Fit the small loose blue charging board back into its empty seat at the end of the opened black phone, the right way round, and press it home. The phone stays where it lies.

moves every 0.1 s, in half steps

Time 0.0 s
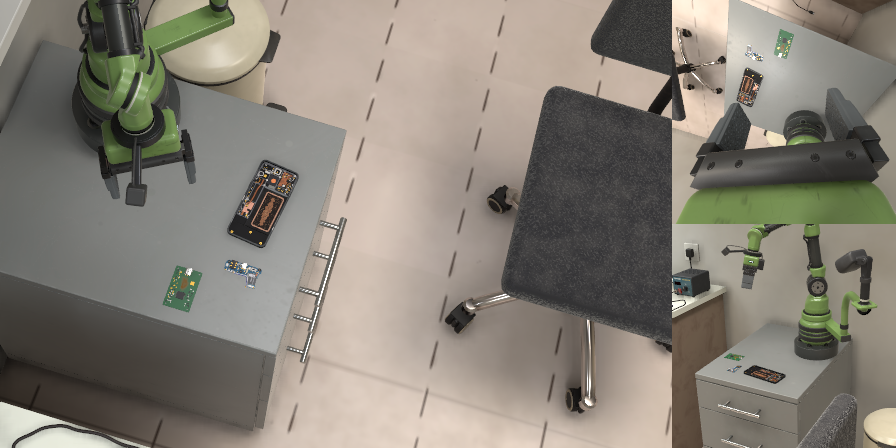C566 R473854416512597480403507477094

hold
R504504500500490504500
R509512500502476513500
R516522501504460521500
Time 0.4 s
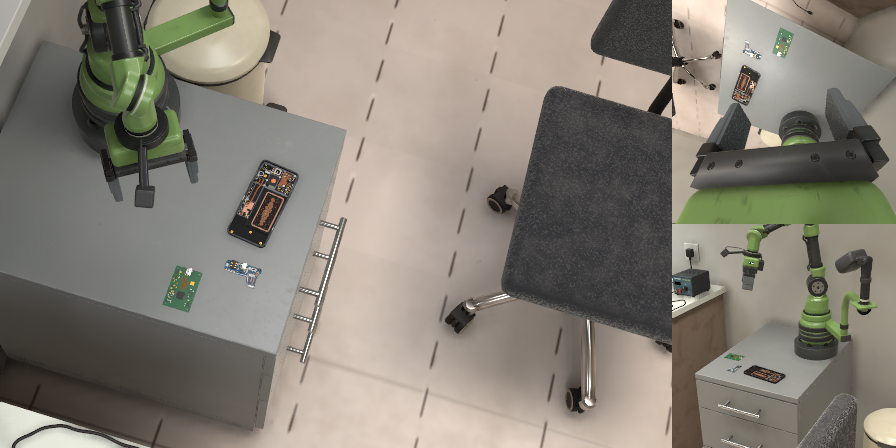C566 R474855416510598481404504471094

R522530500505446529500
R525536501507436532500
R526538503508430534500
R527538504510428533500
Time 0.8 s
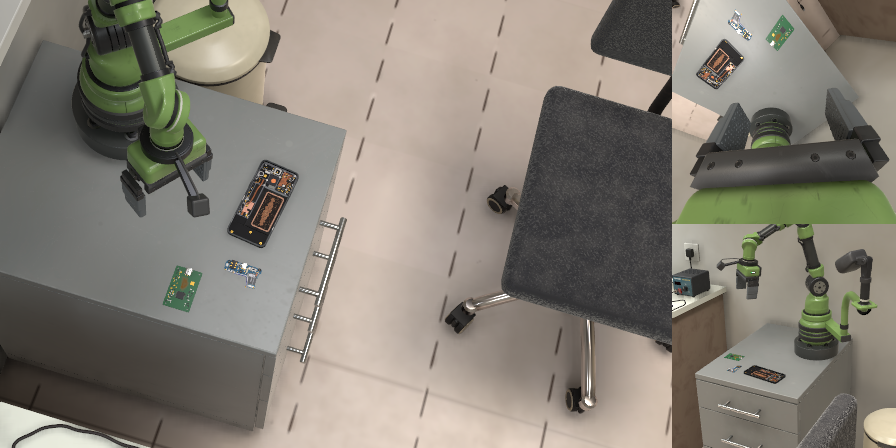C566 R478861416496599487425488435094

R527540504510426533500
R525540505512426532500
R521540507514426531500
R520538508515426530500
